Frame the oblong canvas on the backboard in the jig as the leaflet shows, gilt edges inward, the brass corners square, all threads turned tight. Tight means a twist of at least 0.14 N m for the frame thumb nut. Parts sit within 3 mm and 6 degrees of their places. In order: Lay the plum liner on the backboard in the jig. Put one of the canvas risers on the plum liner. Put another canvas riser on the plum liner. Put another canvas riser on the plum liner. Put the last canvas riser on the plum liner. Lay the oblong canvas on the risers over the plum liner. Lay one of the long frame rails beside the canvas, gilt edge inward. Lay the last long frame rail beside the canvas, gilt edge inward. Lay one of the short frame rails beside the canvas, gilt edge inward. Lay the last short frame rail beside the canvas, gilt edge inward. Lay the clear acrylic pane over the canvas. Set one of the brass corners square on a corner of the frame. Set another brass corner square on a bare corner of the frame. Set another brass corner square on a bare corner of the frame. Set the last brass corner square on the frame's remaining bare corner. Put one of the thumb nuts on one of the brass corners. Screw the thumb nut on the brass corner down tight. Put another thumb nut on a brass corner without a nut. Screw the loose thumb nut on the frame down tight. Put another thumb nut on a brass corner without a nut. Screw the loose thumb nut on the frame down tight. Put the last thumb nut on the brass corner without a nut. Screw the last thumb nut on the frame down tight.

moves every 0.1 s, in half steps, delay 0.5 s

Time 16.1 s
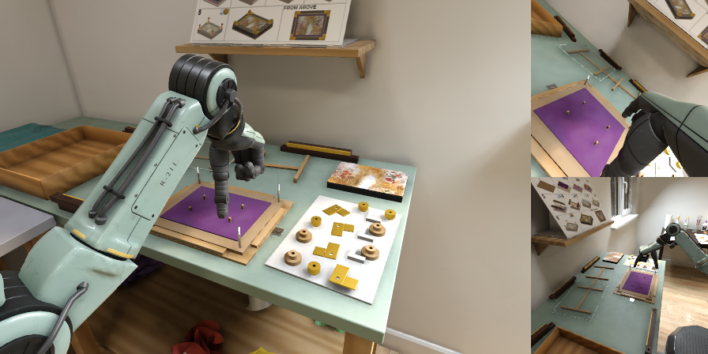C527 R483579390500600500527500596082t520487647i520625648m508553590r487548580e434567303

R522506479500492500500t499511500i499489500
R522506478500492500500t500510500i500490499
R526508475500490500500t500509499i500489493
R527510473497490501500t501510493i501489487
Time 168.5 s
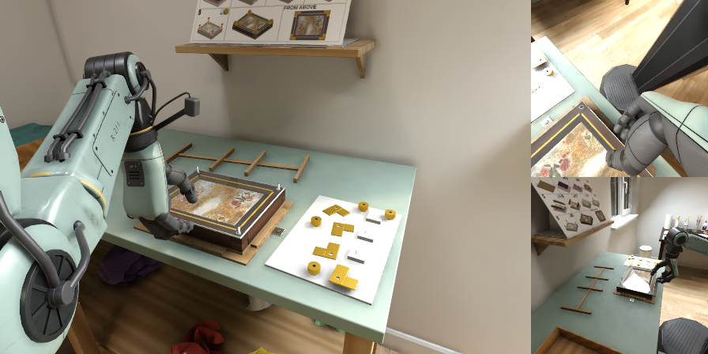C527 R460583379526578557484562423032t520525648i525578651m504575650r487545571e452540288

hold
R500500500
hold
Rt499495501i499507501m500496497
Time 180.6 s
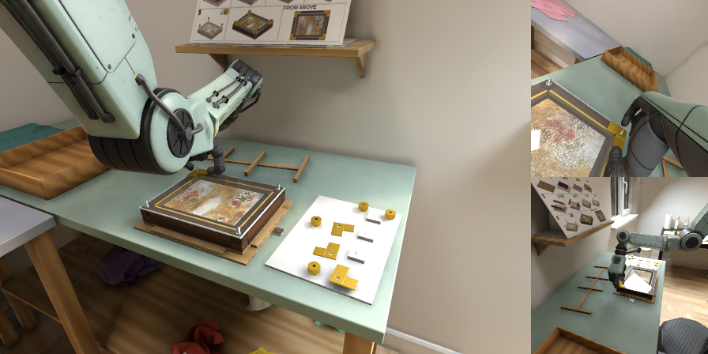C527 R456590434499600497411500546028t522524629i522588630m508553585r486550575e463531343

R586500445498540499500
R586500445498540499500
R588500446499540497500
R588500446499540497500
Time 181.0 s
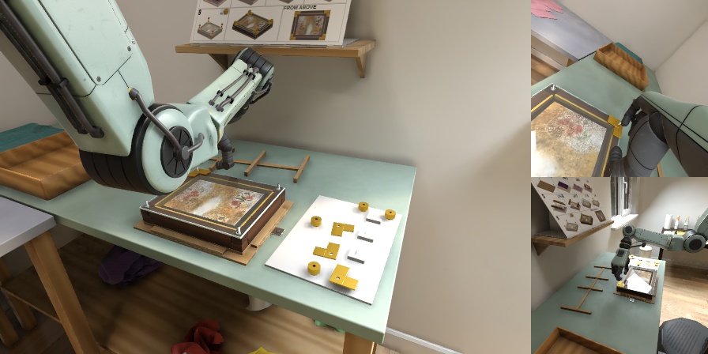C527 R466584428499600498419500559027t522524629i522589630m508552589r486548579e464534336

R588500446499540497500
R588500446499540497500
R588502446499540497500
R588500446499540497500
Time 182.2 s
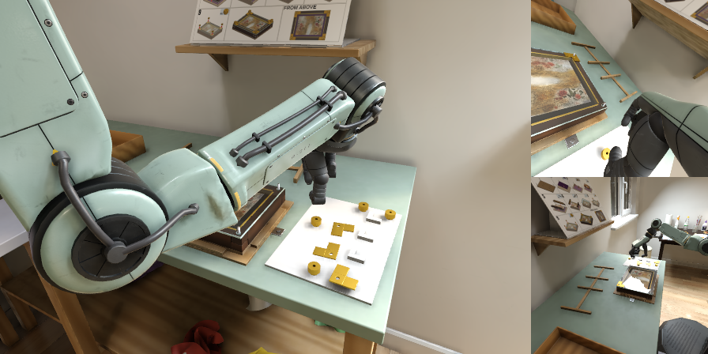C527 R523583392498600501499499600027t522524629i522589630m508552590r486548579e462540310

R556536465499526497500
R530540481497516496500
R513526491
hold
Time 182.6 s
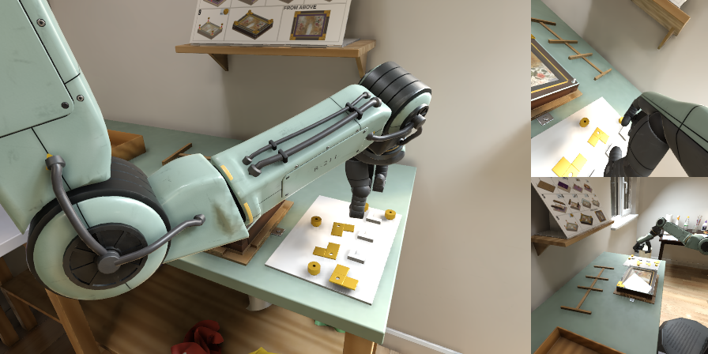C527 R545583378498600501533500594027t522524629i522589630m508552590r486548579e465539309

hold
R500500500500500500500
B499500500
B492500500
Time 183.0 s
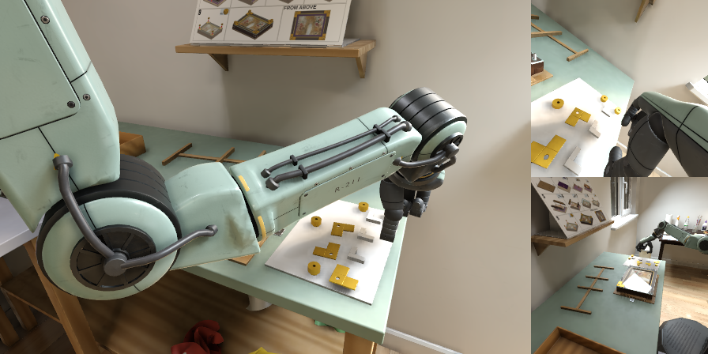C527 R555590371499600500548500588027t522524629i522589630m508552590r486548579e466539309

B480500500
B466500500
B457500500
B453500500
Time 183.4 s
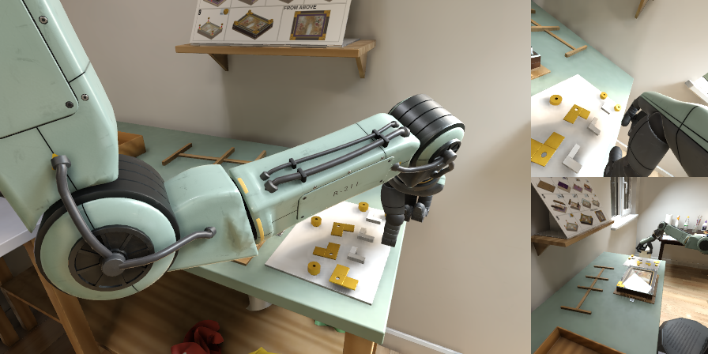C527 R555591371500600500549500587027t522524629i522589630m508552590r486548579e466539308

B454500501
B460500501
B471500500
B484500500
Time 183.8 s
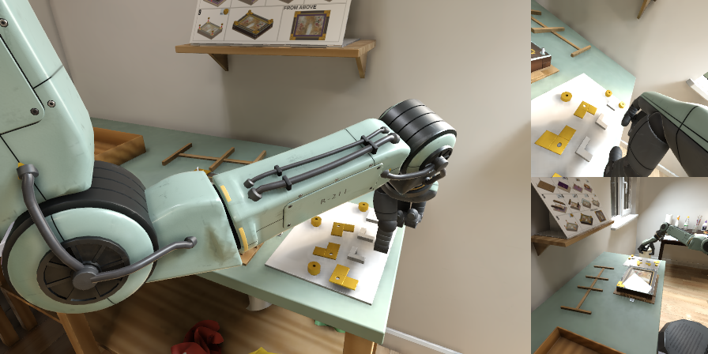C527 R547592365499600500549501587027t522524629i522589630m508552590r486548579e456539300

hold
hold
hold
hold
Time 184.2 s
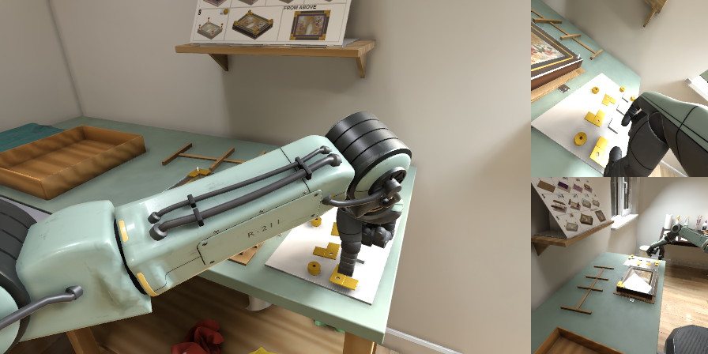C527 R531591353500600500549500587027t522524629i522589630m508552590r486548579e442539290

R496498498
hold
hold
R502502501
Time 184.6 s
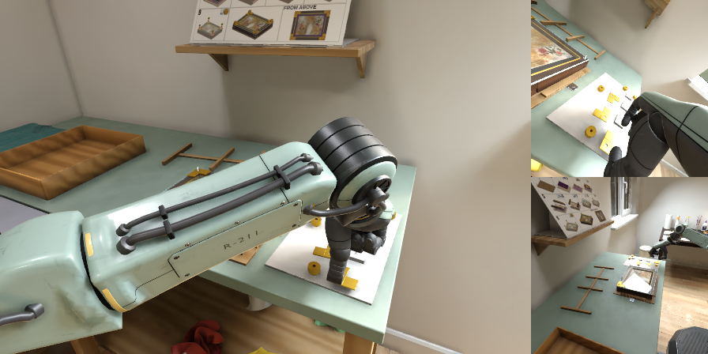C527 R530591352500600500549500587027t522524629i522589630m508552590r486548579e441539289

R500508500
R499512497
R499510497
hold
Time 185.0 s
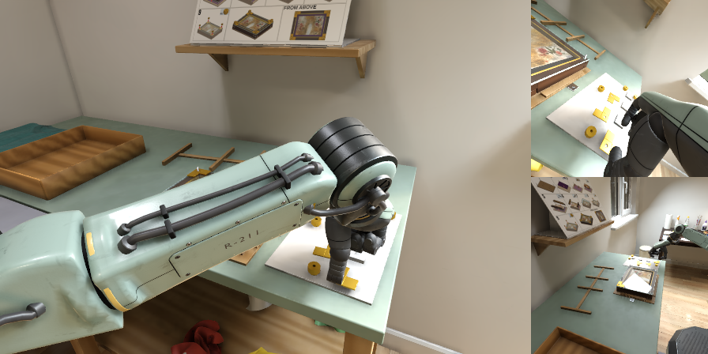C527 R530591352500600500549500587027t522524629i522589630m508552590r486548579e441539289

hold
hold
hold
hold
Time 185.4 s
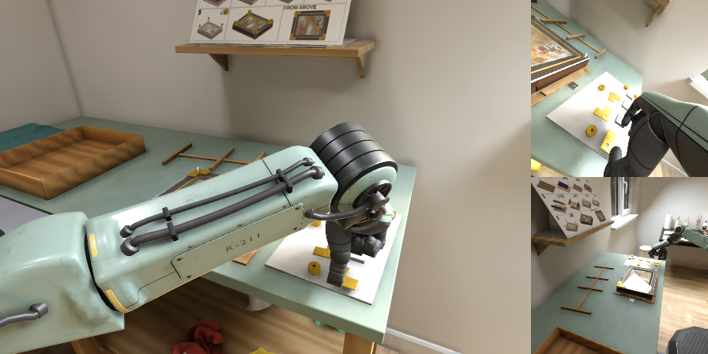C527 R530593351500600500549500587027t522524629i522589630m508552590r486548579e441539289

hold
R499518502500502500500
R499534502
R497534501
R498526499
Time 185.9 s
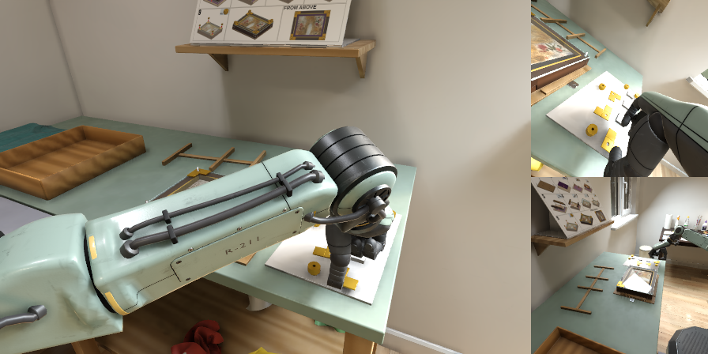C527 R530593351500600500549500587027t522524629i522589630m508552590r486548579e441539289

R500514500
R500504500
hold
hold
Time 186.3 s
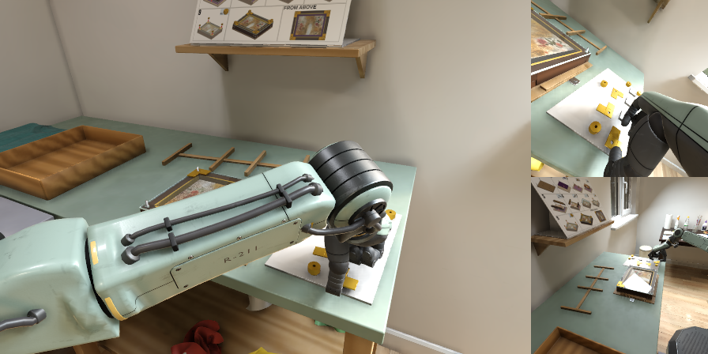C527 R530599352499600500549500587027t522524629i522589630m508552590r486548579e440539289

R500500500t500504500i500497500
Rt500506500i500495500
Ri501495500
Rt500500499i500498500
Rt500501499i500498499m500500499
Rt500502499i500497499m500500497r500501498
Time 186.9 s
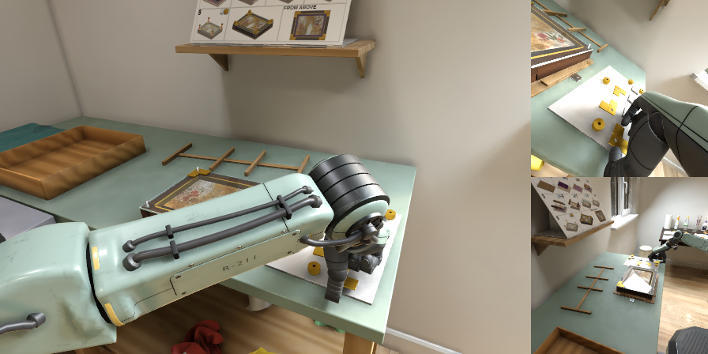C527 R530601352500600500549500587027t522524629i522588630m508552590r486548579e440539289

R500490500t501504499i501496499m500500496r500500497
R500468500m500500496r500500496
R485452508t500504499m500500497r500500497
R458444521i500496499
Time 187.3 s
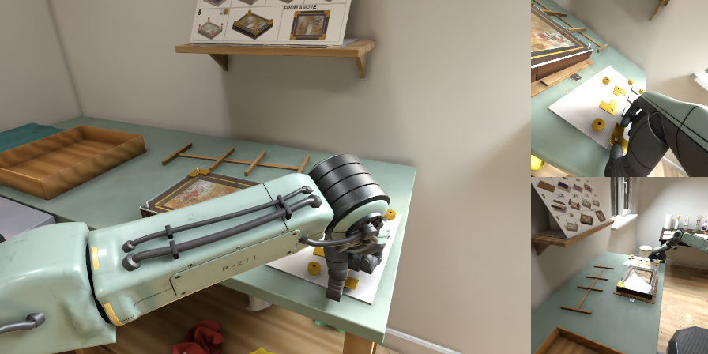C527 R530601352500600500549500587022t522527629i522585631m508552590r486548579e440539289

R433448531m500500498r500501499
R417462541500498500500t500505499i501494498r500501498
R410478545m500501498
R408486545t500506499i501493498m500501497r500501498
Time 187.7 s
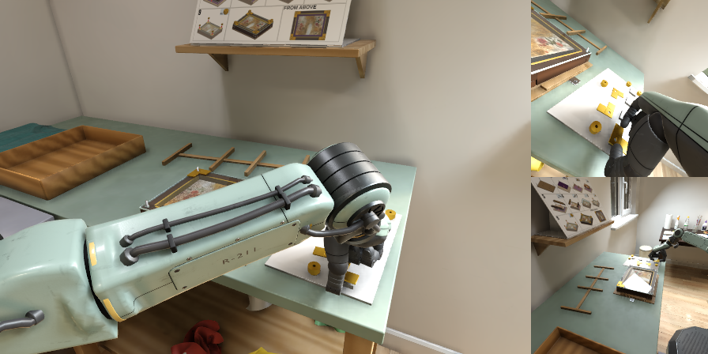C527 R529596352500600500550500587021t523528628i523584630m508552585r486548575e440539289

R407488547501498503500
R407488547501496503500t500508498i501492497m500500498r500501498
R407488547
R406490545t500509497i501491496m500500498r500500497
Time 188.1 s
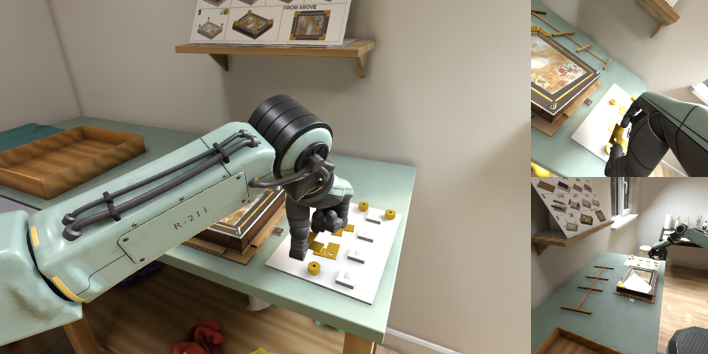C527 R511586361501600500549500587021t522528629i523584631m508553582r486550573e430541285

R408490545502498501500
R407488547i502490496m500501497r500501498
R407488547
R406490545501498503500
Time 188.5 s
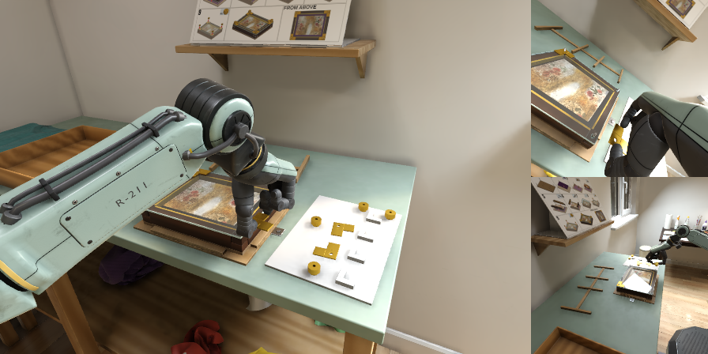C527 R493583370500600499548500588021t523528629i523584631m508553580r486551571e424541281

R405490546501496503500
R407490547
R409498548
R410510546499498502500
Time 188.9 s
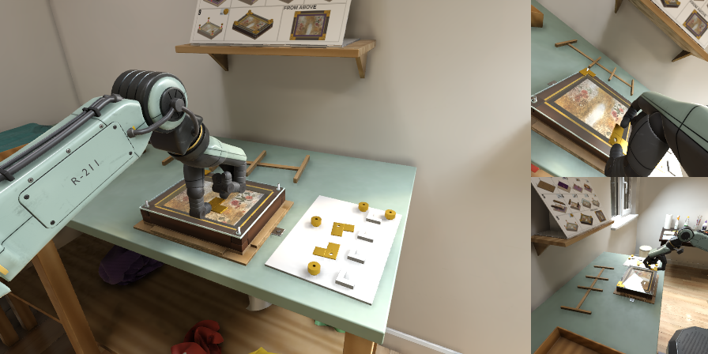C527 R472581381501600500547500588021t523528629i523584631m508554577r486551568e423541278

R426524537
R456540520
R482536509502498501500
R495516502
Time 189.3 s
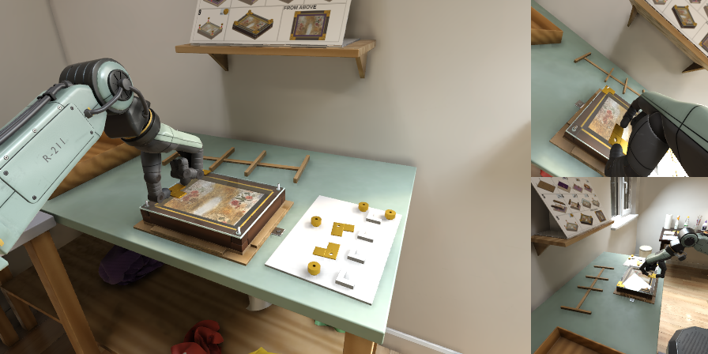C527 R451579391500600500546500589021t523528629i523584631m508554576r486552568e425541279

hold
R501500498501500503500
hold
hold
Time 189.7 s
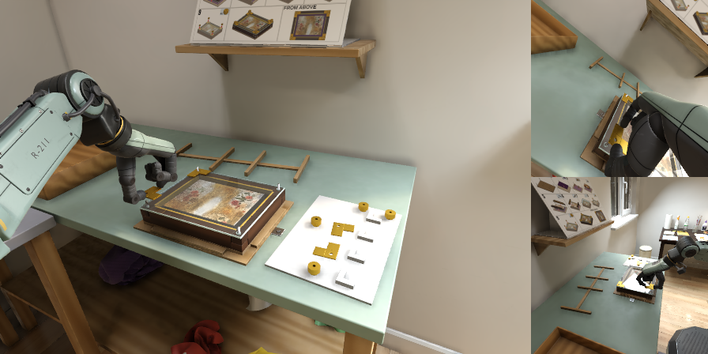C527 R438586398501600499545500589021t523528629i523584631m508554576r486552568e425541284

hold
hold
R500500500499498497500
R500502500496498494500
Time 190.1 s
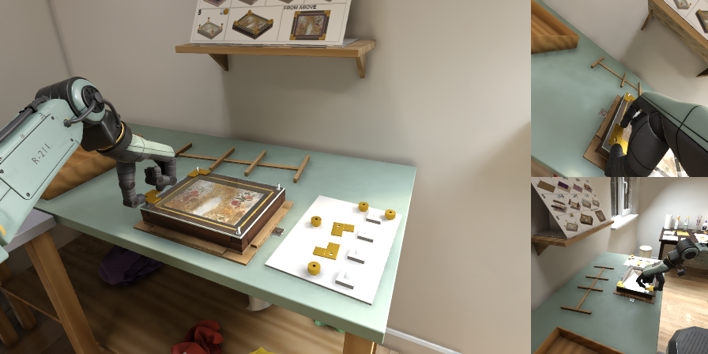C527 R437586398500600500545500589021t523528629i523584631m508554576r486552568e425541284

R498506499496498494500
R498508499
R500508500
R500508500
R500510500
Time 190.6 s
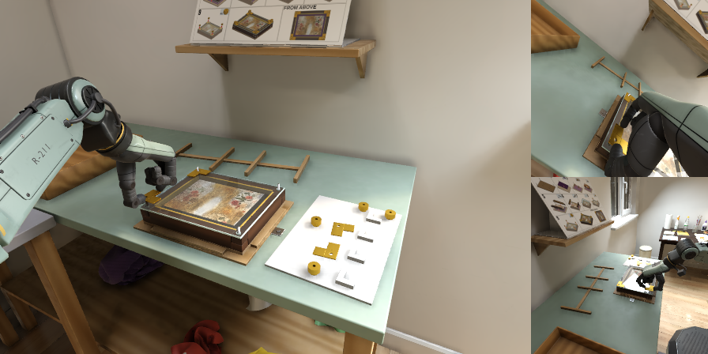C527 R438586398501600499544500590021t523528629i523584631m508554576r486552568e425541284

R500510500
R500510500
R500508500
R500506500
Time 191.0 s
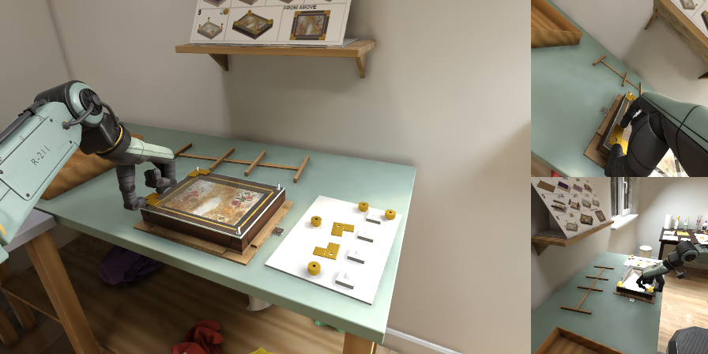C527 R437588398503600498544500590021t523528629i523584631m508554576r486552568e425541284

hold
hold
hold
Rt500505499i500495499
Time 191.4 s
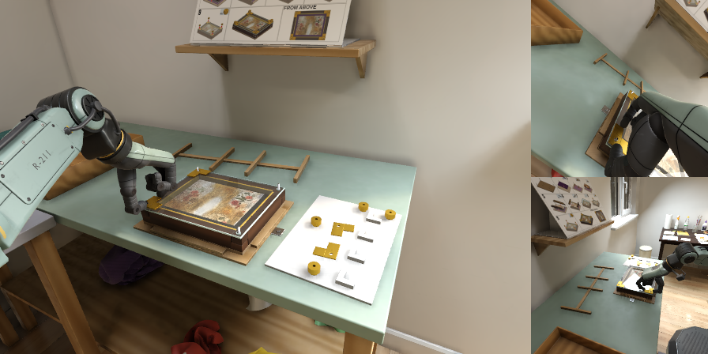C527 R437591398503600498544501590021t523528629i523584631m508554576r486552568e425541284

Rt500501500i500499500
Rt500499500i500501500
hold
Rt500498500i500502500
Rt500498500
Rt500497500i500505501
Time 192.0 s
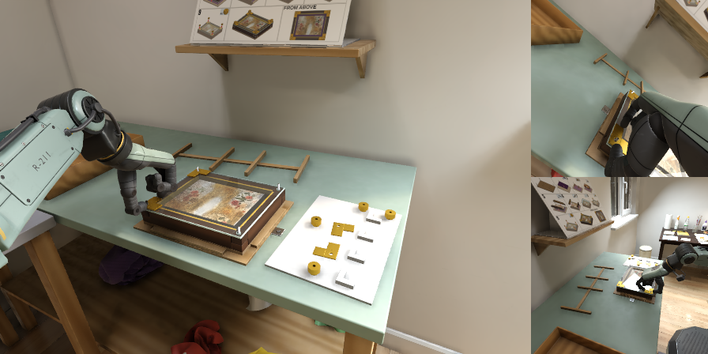C527 R437591398503600498544500590022t523528629i523584630m508554576r486552568e425541284

Ri499506501
hold
Ri499504501
R505488498
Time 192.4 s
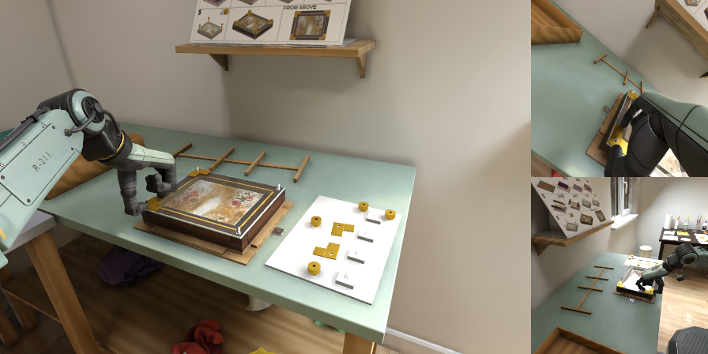C527 R437591398503600498544500590024t522526629i523584630m508554576r486552568e425541284

R513462496
R535448488502502501500i500499500m500499504r500498504
R567454478503502504500m500498508r500497507
R583468472m500498509r501497508
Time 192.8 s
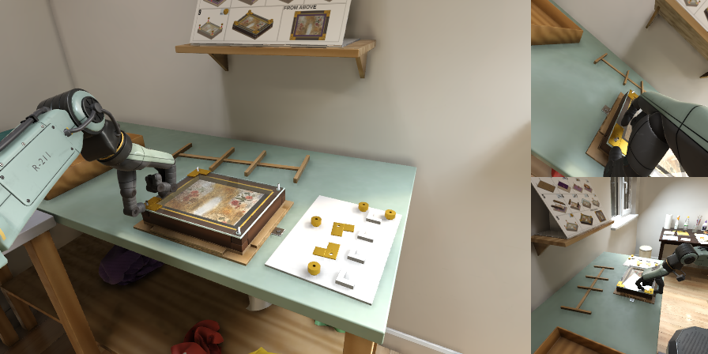C527 R437591398503600498544500590028t522524629i522589630m508554576r486552568e425541284

R572482476501500503500i500499500m500500507r500499506
R547492483m500500505r500500504
R519496494500500500500r500500503
Rm500500502
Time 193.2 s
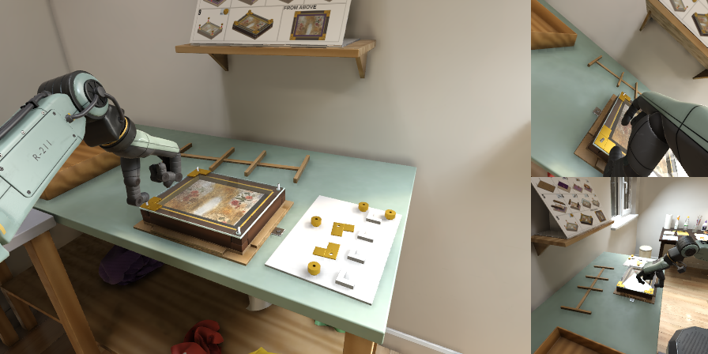C527 R443583396502600499544500590029t523524629i522590631m508553579r486550571e425541283

hold
hold
Rt504503501i500503502m500500502
Rt531519503i500521508m499499518r500499508
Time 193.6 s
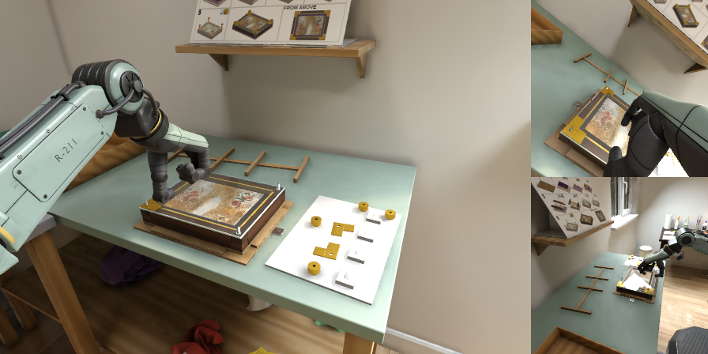C527 R456579391500600500544500590027t522524629i522589631m508552588r486548579e425541281

Rt553543495i502554503m497534553r498510539
Rt553563477i505565490m497597551r494559562
Rt525571462i510556477m499620514r491612535
Rt493560462i511529481m501587482r493610493
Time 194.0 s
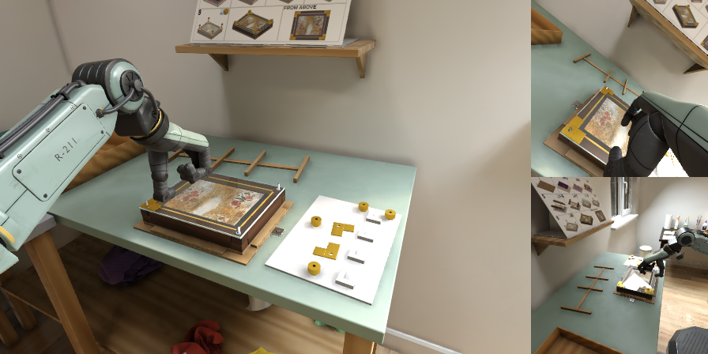C527 R456579392500600500544500590027t523524629i522590631m508552590r487548580e425541281

Rt483535477r497564472
Rt491512491i502498503m500507494
Rt497493506i493472524m499476514r501494505
Rt494475515i488435536m499420518r503442526
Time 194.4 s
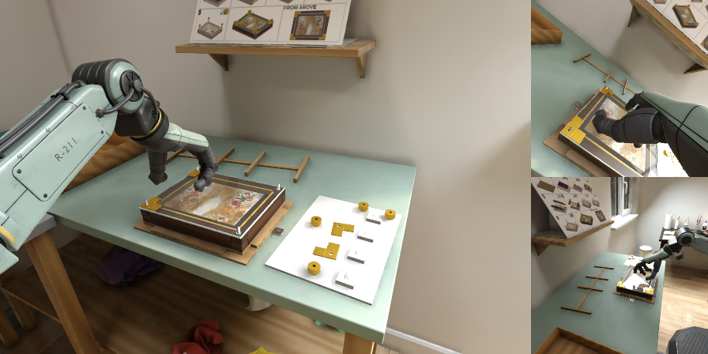C527 R456579392500600500544500590040t584576619i525652631m505618652r482582639e425541281

Rt481459516i491406526m501387479r507392503
Rt467449504i497419507m503411448r508396455
Rt465457497i501454497m502461451r506442442
Rt476473493
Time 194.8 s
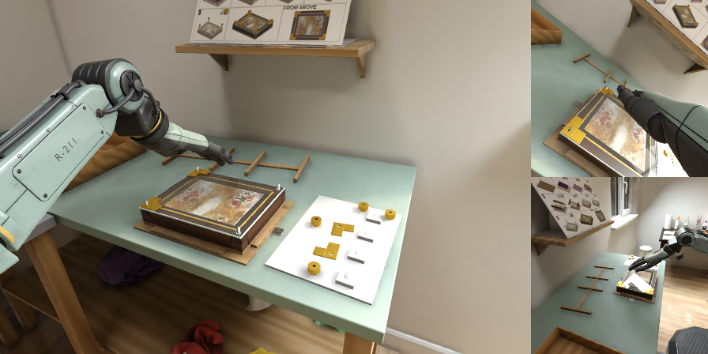C527 R456579392500600500544500590031t573622588i533669620m506675630r477672618e425541281

Rt488488495i500496499m501498492
Rt496498496m500500494r500500493
R516502495t498500498i500496499
R543504486t499500498
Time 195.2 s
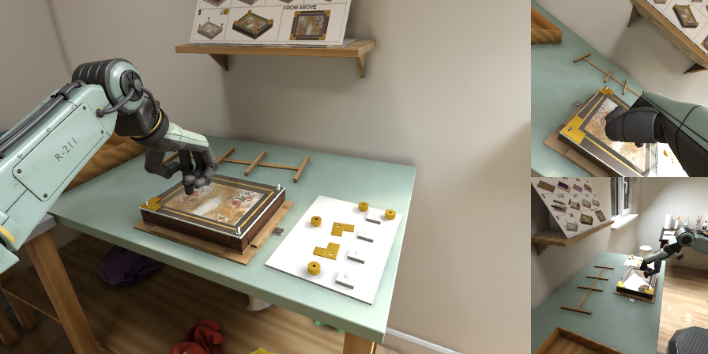C527 R456579392500600500544500590000t540566603i523564651m507553599r486549595e425541281

R568506476
R584506471t499500498
R591506470
R594506469t500500499
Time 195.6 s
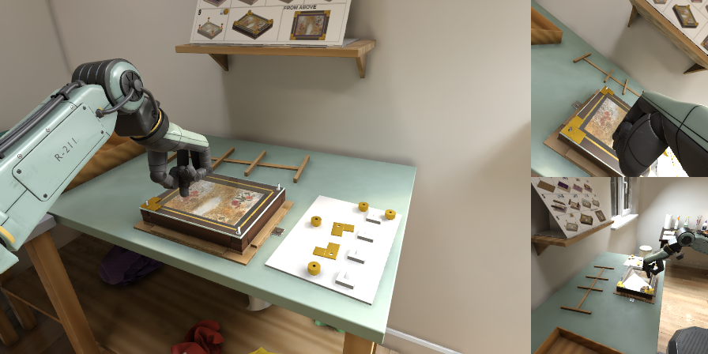C527 R457579391500600500544500590000t529553599i523561650m508552591r486548582e425541281

R592508468
R592508468
R594506469
R592506468
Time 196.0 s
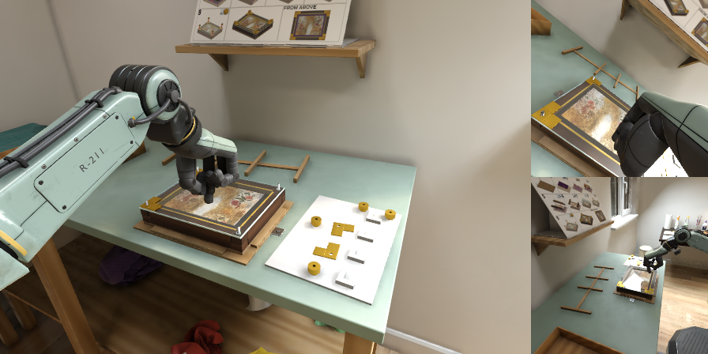C527 R472580386500600500544500590000t527553597i523558649m508552590r486548580e425541281

R591506470
R591508470
R591512470
R591518470498502499500
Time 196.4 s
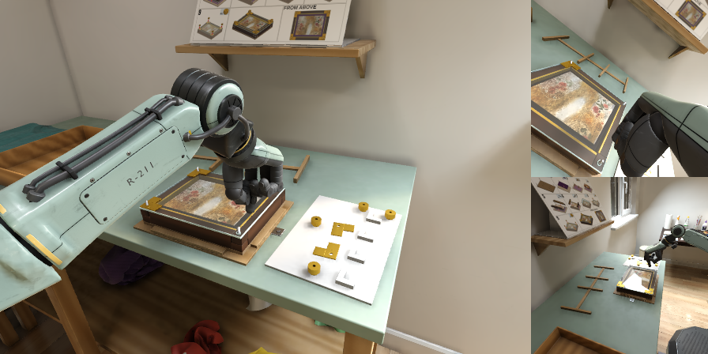C527 R493582379499600501544500590000t527553596i523558649m508552590r486548580e428541285

R575526475
R546532485
R519528494
R505512498
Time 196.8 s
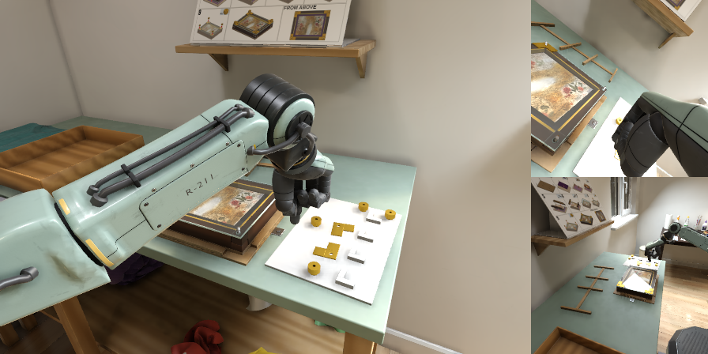C527 R516584371499600501544500590000t527553596i523558649m508552590r486548580e438539292

hold
hold
hold
hold
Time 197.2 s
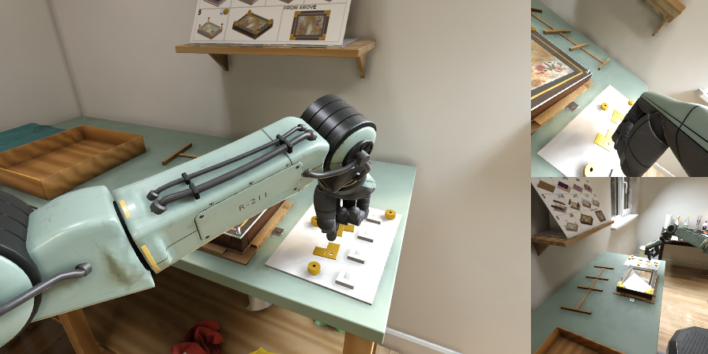C527 R528590367499600500544501590000t527553596i523558649m508552590r486548580e445538294

hold
hold
R498518499
R498536499
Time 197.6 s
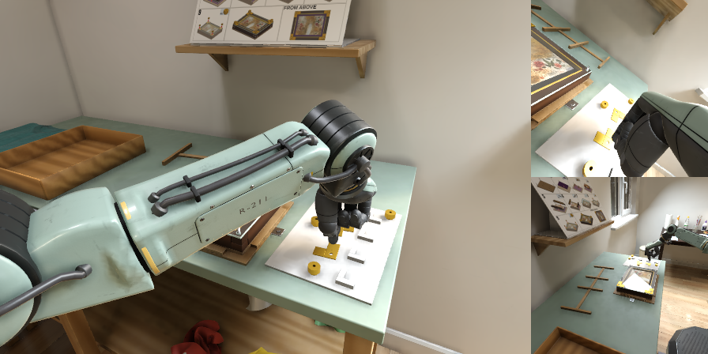C527 R528591367500600500545500589000t527553596i523558649m508552590r486548580e445538294

R498532499
R497518501
R491510500
R483508498
R476508499500500500500
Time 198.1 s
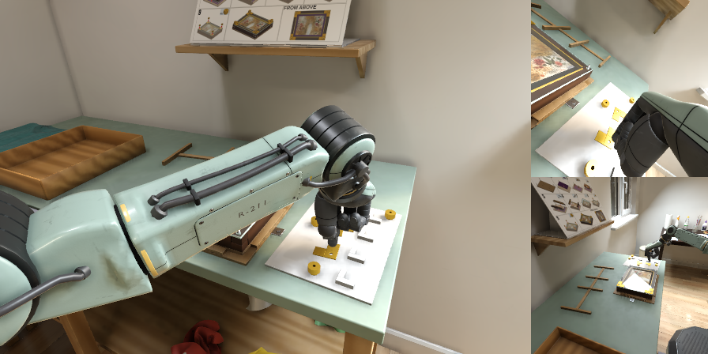C527 R528595366500600500545501589000t527553596i523558649m508552590r486548580e445538294

R476508499
R476508499
R476508499
R476508499
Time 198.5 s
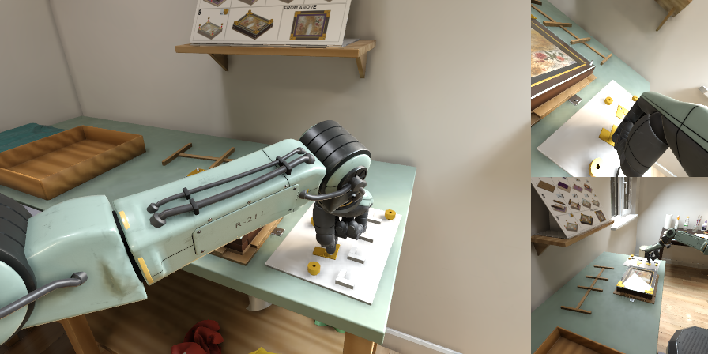C527 R526596367500600500545500589000t527553596i523557649m508552590r486548580e444538293

R476508499
R476508499
R477508497
R477508497
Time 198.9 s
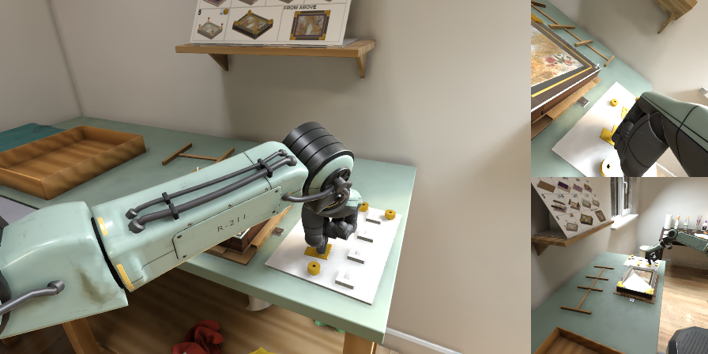C527 R522596367501600501545499589000t527553596i523557649m508552590r486548580e440539291

R479508498
R485508499
hold
hold
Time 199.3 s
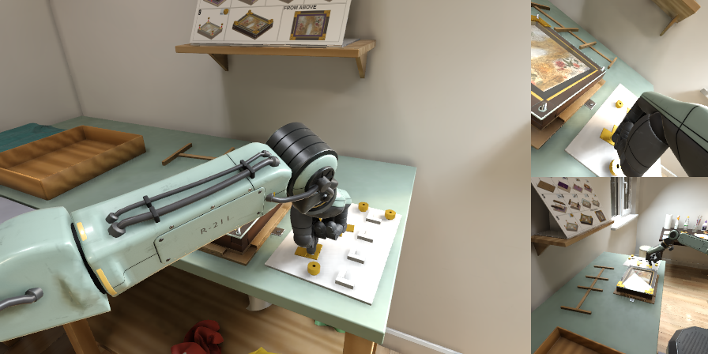C527 R517596367501600501545499589000t527553596i523557649m508552590r486548580e436540290

hold
R496484498
R496460498i500501500
R500438500
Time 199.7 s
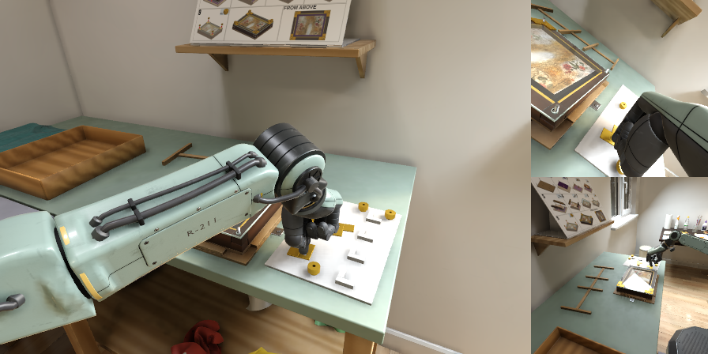C527 R515596367501600501545499589000t527553596i523557649m508552590r486548580e435540289

R500430500
R502442501i500499500
R502462501i500498500
R500480500i500499500
R500494500
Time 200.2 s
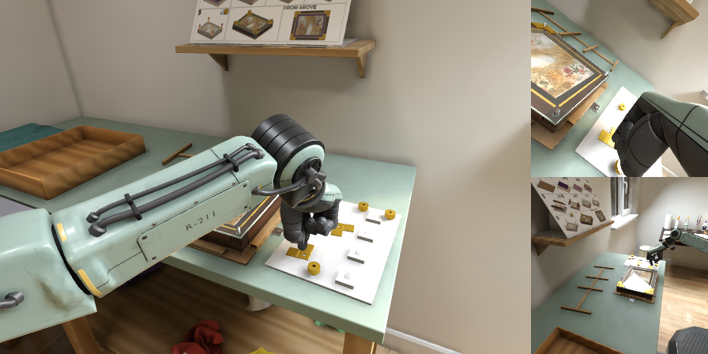C527 R514591367500600500545500589000t527553596i523557649m508552590r486548580e434540288

Ri500501500
hold
Ri500501500
Rt499501509i498511503
